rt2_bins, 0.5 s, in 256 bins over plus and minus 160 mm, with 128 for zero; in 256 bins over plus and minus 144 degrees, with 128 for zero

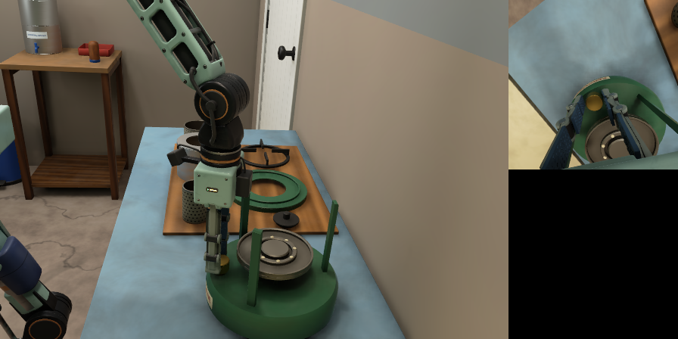R 533 -159 94, 0 0 -100, 28 96 -1, 37. Base. Camera 497 -784 568, 13 89 -44, 99 -11 7

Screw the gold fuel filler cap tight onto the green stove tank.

0 131 123 128 128 128 182 187 128 128 128
